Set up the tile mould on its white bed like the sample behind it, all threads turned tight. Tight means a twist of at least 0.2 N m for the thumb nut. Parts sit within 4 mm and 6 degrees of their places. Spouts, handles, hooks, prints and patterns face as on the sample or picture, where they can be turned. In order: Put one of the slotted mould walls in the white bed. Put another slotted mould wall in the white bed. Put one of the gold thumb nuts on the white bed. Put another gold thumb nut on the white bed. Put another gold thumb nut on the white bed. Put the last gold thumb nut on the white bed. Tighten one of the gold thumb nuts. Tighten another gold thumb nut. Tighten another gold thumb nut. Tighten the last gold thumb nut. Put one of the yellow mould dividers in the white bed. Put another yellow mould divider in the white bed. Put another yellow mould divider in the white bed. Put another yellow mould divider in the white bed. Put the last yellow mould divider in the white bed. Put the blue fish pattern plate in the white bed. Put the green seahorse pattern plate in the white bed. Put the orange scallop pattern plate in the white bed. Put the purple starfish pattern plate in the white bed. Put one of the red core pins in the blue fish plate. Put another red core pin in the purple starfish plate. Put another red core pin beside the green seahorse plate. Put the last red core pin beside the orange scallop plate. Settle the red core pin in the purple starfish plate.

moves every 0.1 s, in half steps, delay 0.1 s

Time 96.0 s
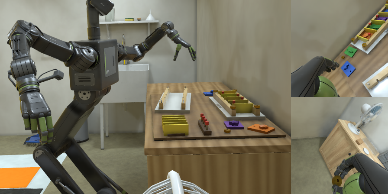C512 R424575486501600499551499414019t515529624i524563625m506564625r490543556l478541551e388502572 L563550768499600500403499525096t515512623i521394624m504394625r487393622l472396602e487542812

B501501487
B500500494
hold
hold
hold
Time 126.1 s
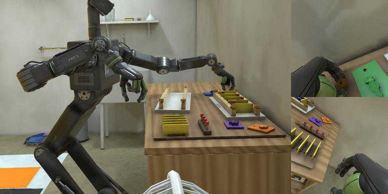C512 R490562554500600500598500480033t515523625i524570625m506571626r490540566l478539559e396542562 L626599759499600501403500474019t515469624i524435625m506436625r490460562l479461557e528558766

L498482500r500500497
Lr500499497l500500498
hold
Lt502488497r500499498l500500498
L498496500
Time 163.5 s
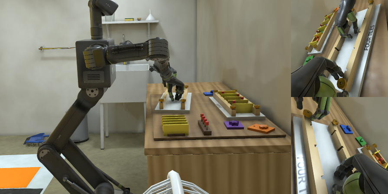C512 R541597709501600502580498560016t514532624i524562625m506562625r490541566l478539559e515523621 L535589764500600501437500578033t515478625i523429625m506429626r490460566l479461560e467535835

Rt502499500 Lt500496499i500503500m500502499
Lt501483496i499507498m500508497r500500499l500500498
R501530496500500500500t503497501 Lt500495500i500505500m500501500r500500501l500501500
Lt500503501m500499501
Rt504497502 Lt500495499i500501500m500503499r499500500
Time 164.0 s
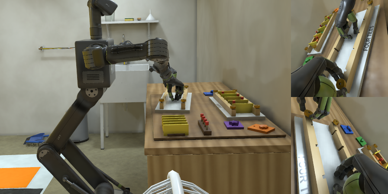C512 R541597709501600502580498560014t513533623i524562625m506562625r490541566l478539559e515523621 L536589763500600500438500578021t515470624i523435625m506434625r491460565l478461559e468535835

Lt502479493i499507497m500510496r500500497l501499498
Rt505496502 Lt503474490i498510496m500512495
Lt502476491r500500497l501499497
Rt505496502 Lt501476491i499510497m500514495r500500497l501500497
Rt505495503 Lt500478492i499510497
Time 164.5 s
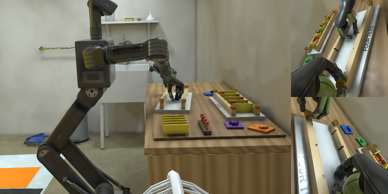C512 R541597709501600502580498560014t514533623i524562625m506562625r490541566l478539559e515523621 L536589763500600500438500578016t517467623i523439624m506434625r490460563l479460557e467535835

Rt505495503 Lm500515495r500500497l500500498
Rt505494503 Lt499478491i499507497r500500497l500500498
hold
Rt505493502 Li499506498r500499497l500499498
L503500497
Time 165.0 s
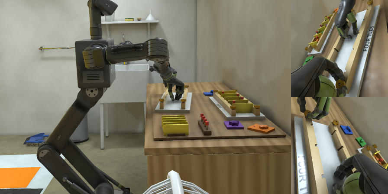C512 R541597709501600502580498560014t515533625i524562625m506562625r490541566l478539559e515523621 L536589764500600500438500578015t517467623i524441623m506434625r491460559l479460553e467535835

Rt505492501
L503500497t499475490i498507498m499516493r499499499l500499499
Lt500471487i498509497m499518492l500499499
R502500498t504491502 L502500498r499499499
Lt500469486i498510496m500520491r500499499
Lr500498499
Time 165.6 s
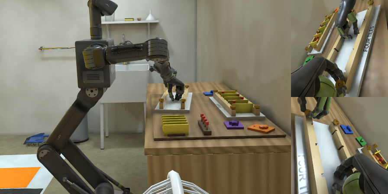C512 R542597709501600502580499560019t519528625i524562625m506562625r490541566l478539559e515523621 L536589764500600500438500578013t517467623i523442624m505435625r490458556l478458551e467535835

Rt498502500
Rt497503499
Rt496504499
Rt496504499 Lt498478492i500504499m502517494l500500499
R500498498t496504499 L498496498t498486495i500502499m501511496
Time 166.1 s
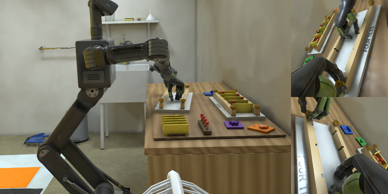C512 R542597709501600502580498560019t517528625i524562625m506562625r490541566l478539560e515523621 L536589763500600500438500578012t517466623i523443623m504435625r490457556l478458551e468535835

R499490496 L498486498t499497499i500501500m500503499l500500501
R500482498 L498476498t501501500i499499500m499499500l500500501
Rt501500500 L498468498t501503500i499497500m499498499
L496472499502500500500t500509500i500492500m499494499r500501501
Lt499509501i501491501m501496500r500502503l501501503
